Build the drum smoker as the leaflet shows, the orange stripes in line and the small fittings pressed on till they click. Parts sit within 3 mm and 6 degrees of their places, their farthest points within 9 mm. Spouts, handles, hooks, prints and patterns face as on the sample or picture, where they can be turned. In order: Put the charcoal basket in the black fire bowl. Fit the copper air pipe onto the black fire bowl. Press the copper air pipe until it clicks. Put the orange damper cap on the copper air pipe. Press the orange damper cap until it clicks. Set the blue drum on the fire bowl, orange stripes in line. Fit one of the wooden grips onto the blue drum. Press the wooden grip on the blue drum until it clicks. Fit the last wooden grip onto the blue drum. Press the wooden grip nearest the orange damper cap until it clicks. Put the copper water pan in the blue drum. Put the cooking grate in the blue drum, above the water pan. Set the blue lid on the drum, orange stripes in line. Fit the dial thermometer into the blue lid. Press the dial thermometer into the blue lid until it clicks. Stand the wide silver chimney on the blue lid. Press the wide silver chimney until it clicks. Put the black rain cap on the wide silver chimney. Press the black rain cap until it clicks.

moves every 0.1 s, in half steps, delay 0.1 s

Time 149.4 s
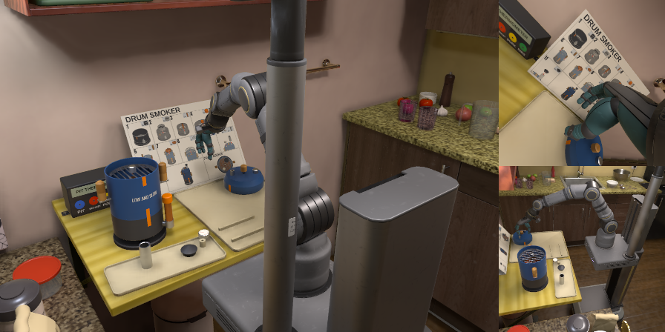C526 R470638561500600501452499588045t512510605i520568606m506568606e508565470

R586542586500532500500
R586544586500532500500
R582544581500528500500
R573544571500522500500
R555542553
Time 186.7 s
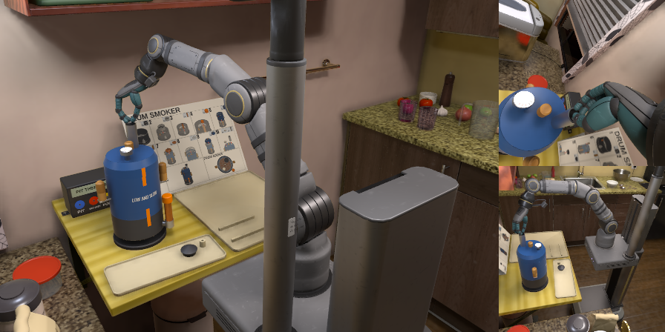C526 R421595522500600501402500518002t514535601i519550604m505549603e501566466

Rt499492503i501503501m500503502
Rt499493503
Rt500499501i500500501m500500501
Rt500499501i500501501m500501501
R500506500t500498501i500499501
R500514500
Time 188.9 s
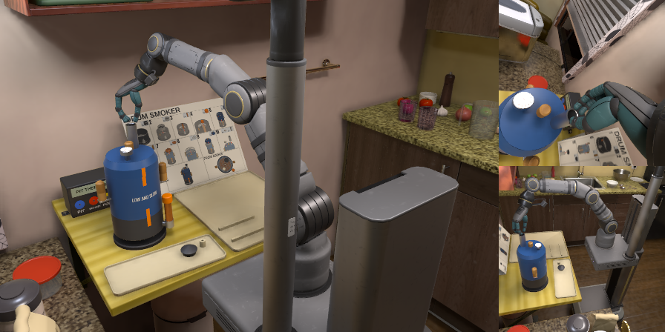C526 R421594521500600500402500518014t513526605i520553605m506553606e501566466

R533478473502498501500t500483500i500516500m500517500
R553496455503496499500t500482500i500518500m500518500
R571512438503494499500t500483500i500516500m500516500
R581526430503492499500
R585534428503490499500m500505499
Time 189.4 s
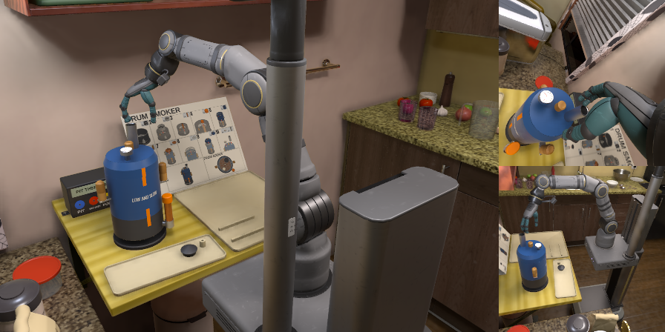C526 R433593511499600502401499514065t513501605i520578606m506578606e514556453

R586540426504490498500
R586544426504490498500
R583550427504490498500
R577562432504490498500
R568576443504490498500
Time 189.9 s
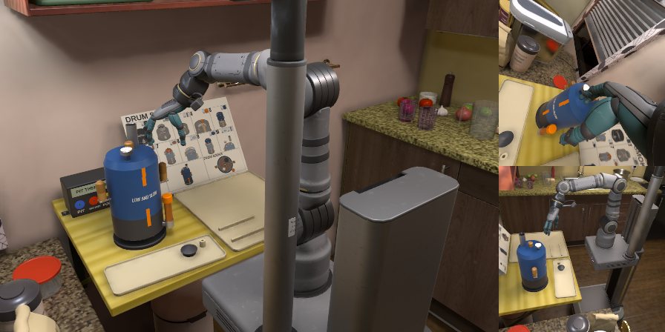C526 R453604493499600507400499507069t513498605i520580606m506580605e531552433

R550592458504490498500
R530606474504490498500
R515614488504490498500
R506618499503492499500
R502620501503492499500
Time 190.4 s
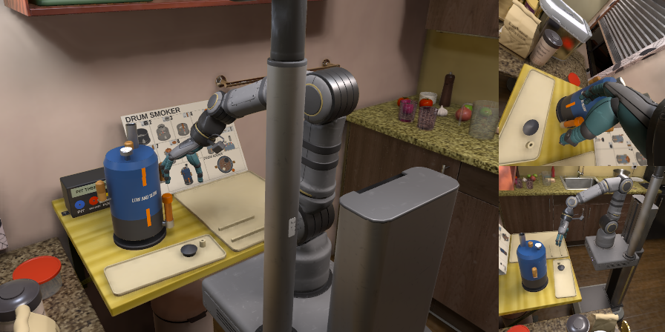C526 R460626487499599510400500499069t513498605i520580606m506580605e535553429

R500620500504492500500
R500620500504490500500
R500618500504490500500
R501612503
R501600503503498499500
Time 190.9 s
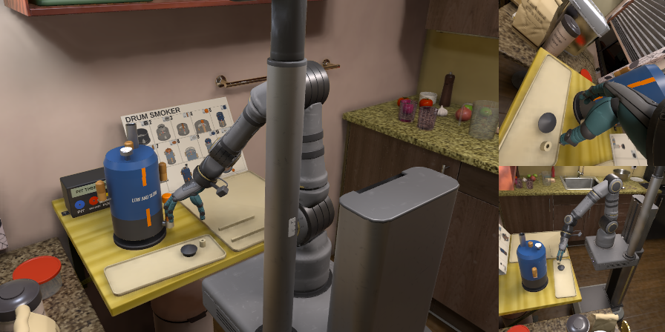C526 R460654487499599513400500492069t513498605i520580606m506580605e524552442

R502582504
R502560501
R501534503502500501500
hold
hold
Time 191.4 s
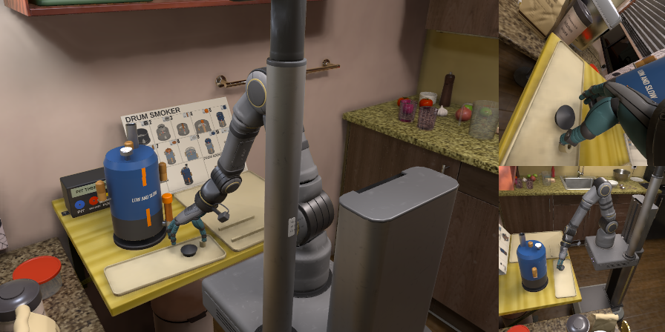C526 R460669487499599514400500492069t513498605i520580606m506580605e513556453

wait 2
R500500500
R500508500t500504500i500495500m500494500
R499524502t500510500i500490500m500488500
R499538502t500510500i500489500m500488501
R499542502t500510499i500489499m500488500
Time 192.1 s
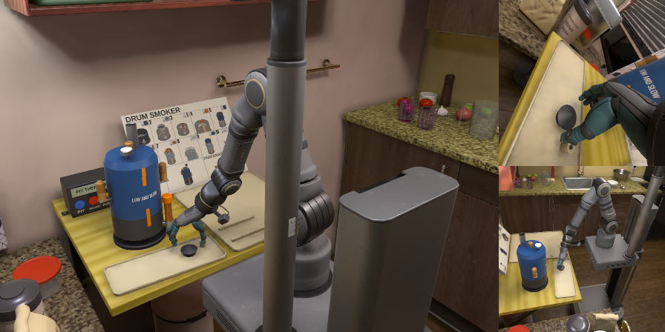C526 R460672487499599514400500492055t513504605i520573606m506572605e510558456

R501532503t500509500i500489500
R501516503t500510500i500495500m500494500
Rt500501500i500501500m500499500
Rt501505499i499499499m500497499
Rt501511498i499495499m500494498
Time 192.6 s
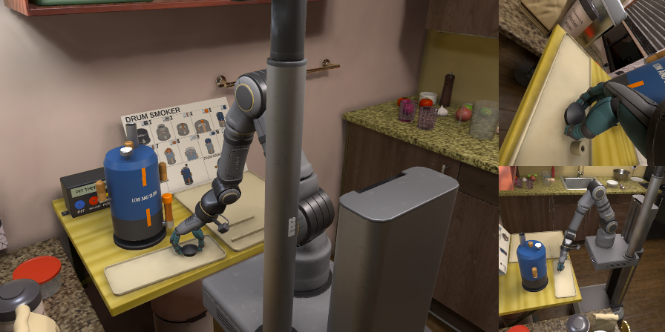C526 R460677487499599514400500492041t513511605i520565606m506565606e507560459

Rt501514498i499494499m499493498
hold
Rt500514498i500493499m500491498
hold
R500496500
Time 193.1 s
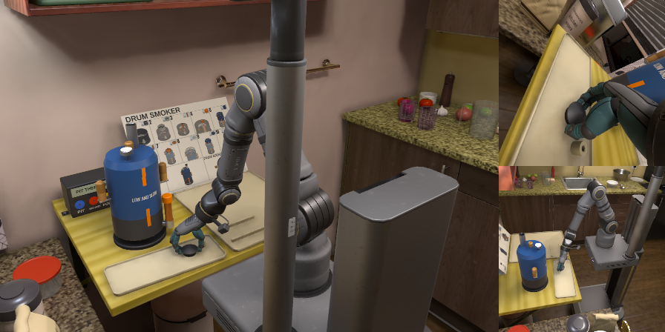C526 R460677487499599514400500492039t513512604i520564605m505564605e507560459

R500488500
R502476501
R502458501
R501436503
R500414500500502500500
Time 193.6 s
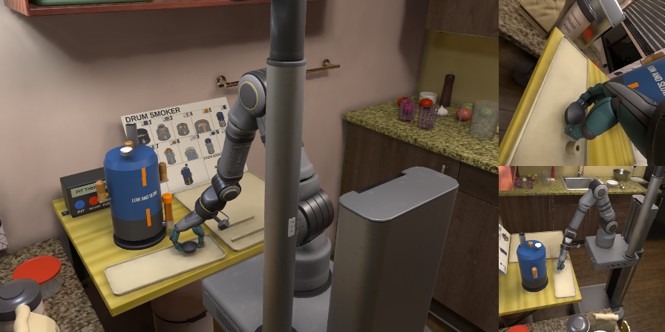C526 R460673487499599514400500492039t513512604i520563605m506564605e510558456

R500396500500506500500
R502384501498508499500
R501380503498508499500
R500380504498508499500
R496380507500510500500
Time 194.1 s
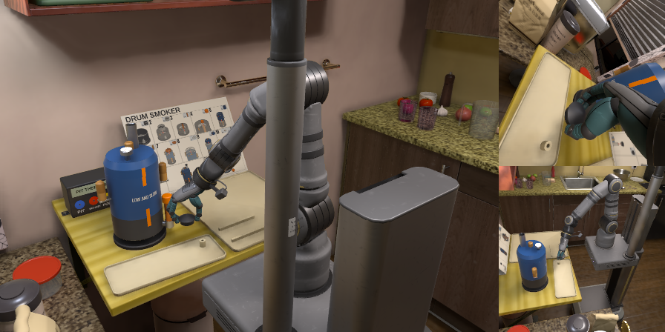C526 R459646487499599514400499496039t513512604i520563605m506564605e529552437

R487384513498510499500
R475388525498510499500
R461394537498510499500
R449402548500510500500
R440412555500510500500
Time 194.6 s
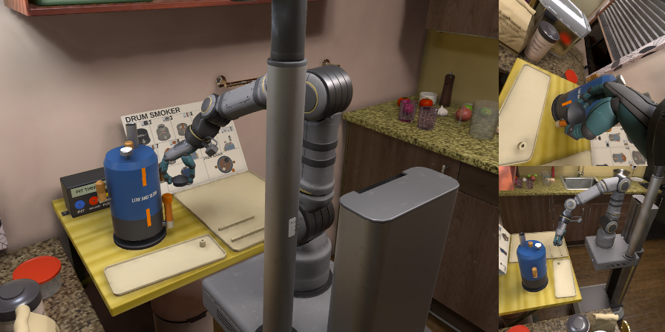C526 R455622491500599514400500503039t513512604i520563605m506564605e532552433

R434420561500510500500
R429422562500510500500
R428424564500508500500
R428424564501508503500
R430424565501508503500
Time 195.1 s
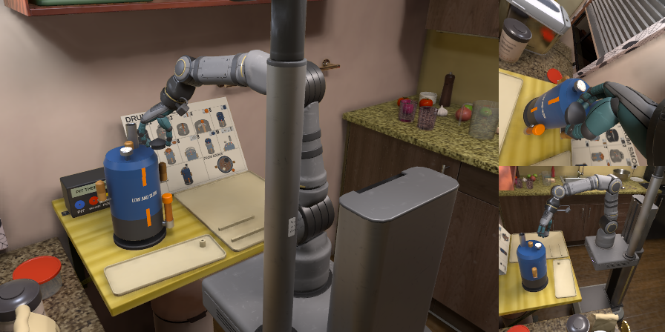C526 R438601506502599513401501511039t513512604i520563605m506564605e518554447

R432430561501510503500
R435440559502508501500
R442462551502506501500
R456490541
R470518529
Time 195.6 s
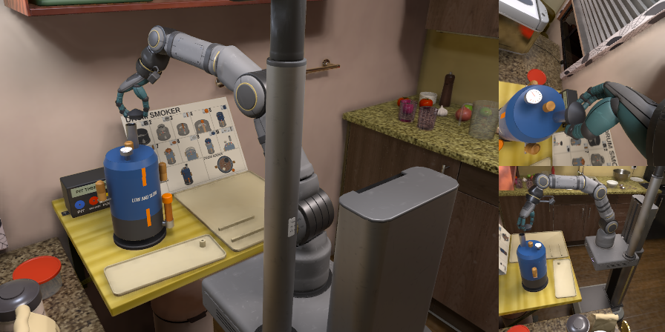C526 R424588518503599513401501517039t513512604i520563605m506564605e505561460

R486536515
R497534505
R502520501
R502506501
hold
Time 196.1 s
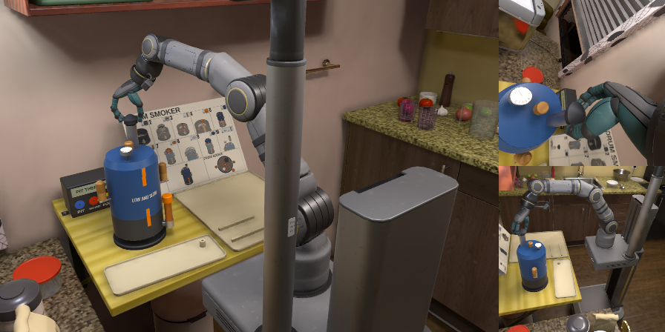C526 R420594521502599513402500518039t513512604i520563605m506564605e503563463

hold
hold
R500500500504500500500
R500504500508500503500
R500510500
R502514501
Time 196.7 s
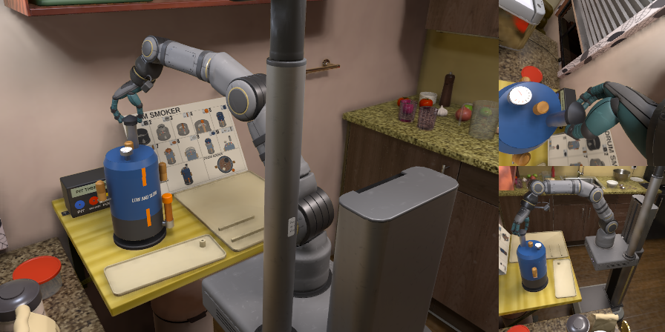C526 R420595521502599516402499518039t513512604i520563605m506564605e503563462

R501514503
R501514503
hold
hold
hold
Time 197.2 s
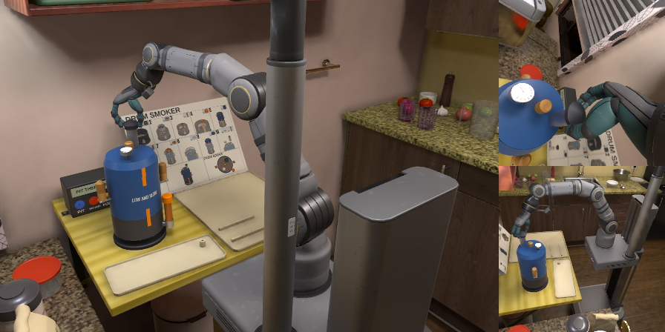C526 R420598522501599517402498518039t513512604i520563605m506564605e504562461

Rt501507500i499497500m500496500
Rt501500500i500500501m500499500
Rt500499500i500501500m500501500
Rt500499500i500501500m500502500
Rt500498500i500502500m500502500
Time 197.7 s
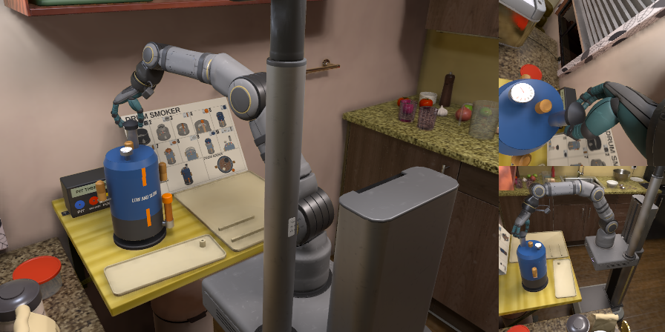C526 R420598522501599517402498518044t513509604i520565605m506566605e504562461

Rt500497500i500503500m500503500
Rt500496500i500506500m500505500
Rt500499500
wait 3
R502498501
R502496501
R502490501
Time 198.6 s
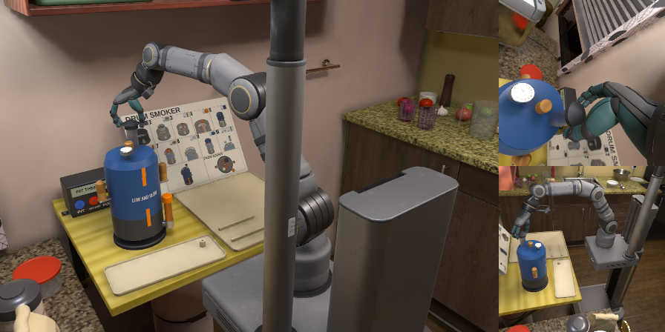C526 R420598522501599517402498518051t513507604i520571605m506571605e504562461

R502486501497500501500
R501482503493500500500
R502482504483500501500
R505482503473500502500
R505488503473500502500
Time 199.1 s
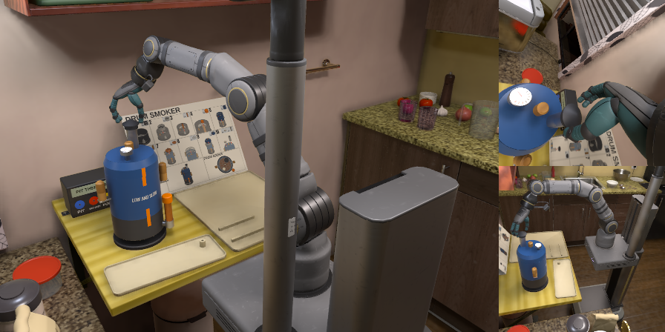C526 R420594521501600507402499518051t513507604i520571605m506571605e502565464

R505494503
hold
R503500499499500502500
hold
hold
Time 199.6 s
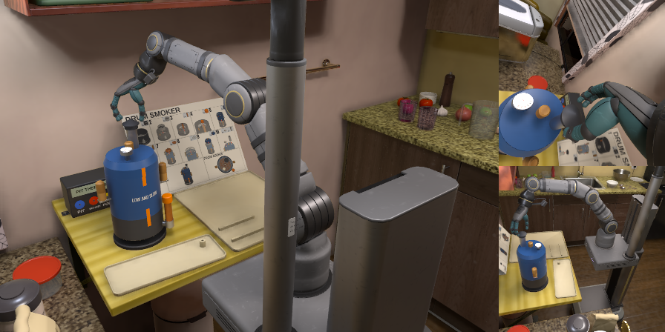C526 R421594521500600500402500518051t513507604i520571605m506571605e501566467

hold
Rt500506500i500494500m500494500
Rt500512500i500489500m500489500
Rt500513500i500488500m500488500
Rt500511500
Rt500503499i499498499m500498499
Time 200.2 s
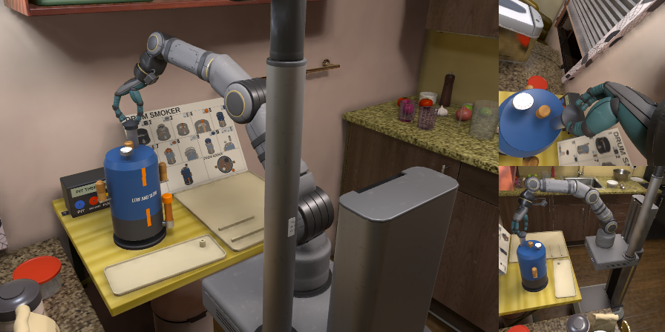C526 R421593521500600500402500518027t513520605i520559605m506559606e501566467

Rt500499500i500498500m500498500
Rt500499500i500499500m500499500
Rt500505499i500497500m500497499
Rt500501500i500498500m500498500
Rt500501500i500499500
Rt500505499i499497499m500497499
Rt499500500i500499500m500499500
R502502501t500505499i500497499m500498499
R500506500t500499501i500501501m500501501
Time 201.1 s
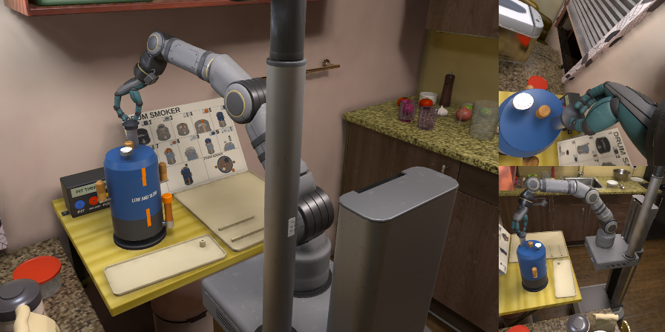C526 R420594521500600500402500518018t513524604i520555605m506555605e501566467

R500512500t500502500i499500500m500499500
R502516501t500498501i500502501m500501501
R502522501498500499500m500502501
R502526501m500503502
R502526501m500503503
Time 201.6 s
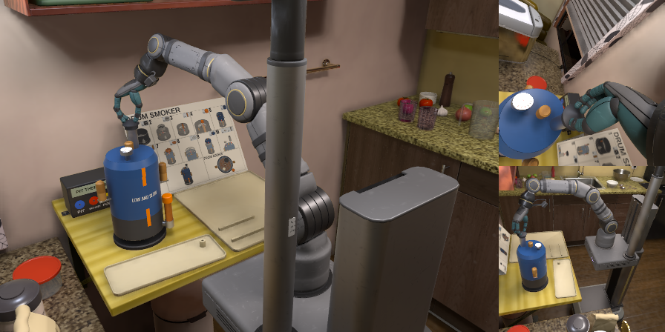C526 R420595521498600501402498518018t513524604i520556606m505554603e502565466

R502526501t500499500m500502503
R502516501m500503504
R502494501m500504505
R503484502
hold
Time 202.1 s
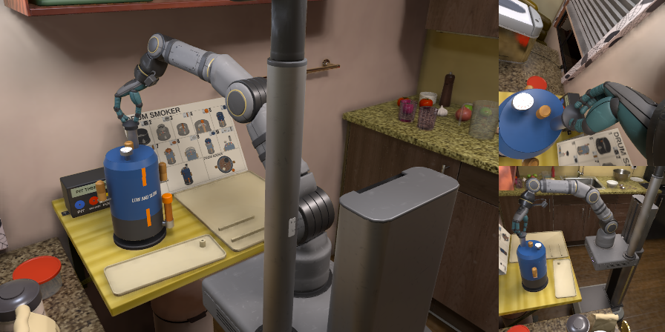C526 R420594521499600500402499518021t513523604i520556606m505557607e502566467

R502492501m500499499
Rm500498498
hold
hold
R506484499t500495500i500505500m500505500
R514468492t500489500i500511500m500511500
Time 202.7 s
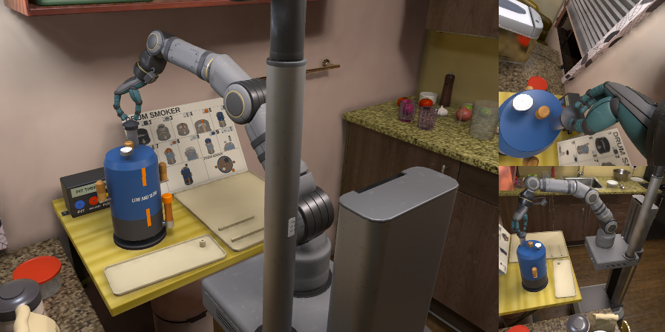C526 R421592521500600500402500518022t513522604i520557606m505557605e501566467

R533462478t500484500i500516500m500515500
R552468462t500484500i500515500m500515500
R571480445
R581490437
R581496437
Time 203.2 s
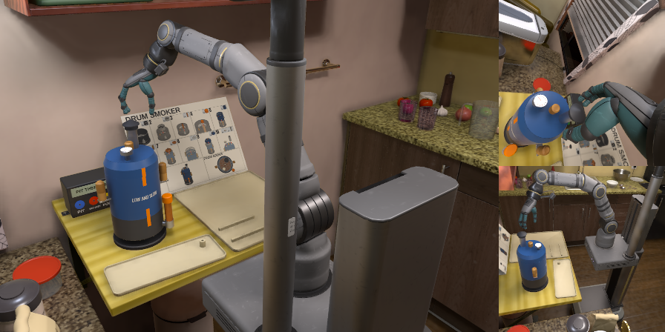C526 R433586512499600500402499518059t513504605i520575606m505575606e513557455

R575500443
R561502455
R546502467
R526502481
R511500493
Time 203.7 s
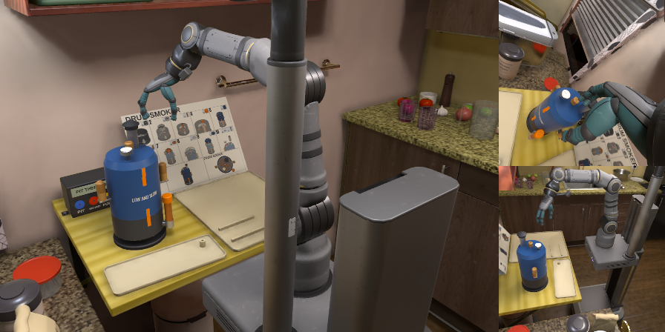C526 R445586502499600500402499518060t513503604i520575606m505575606e523553443

hold
hold
hold
hold
hold
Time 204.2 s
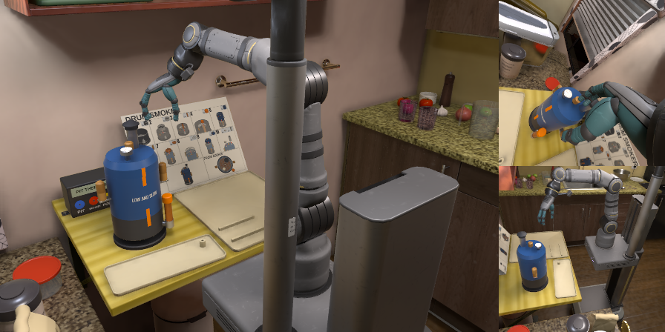C526 R446586501500600500402500518060t513503604i520575606m505575606e524553442

R501500503
hold
hold
hold
hold
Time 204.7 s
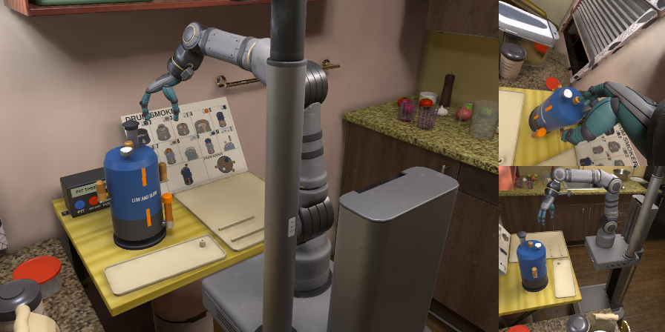C526 R446586501500600500402500518060t513503604i520575606m505575606e524553442

done
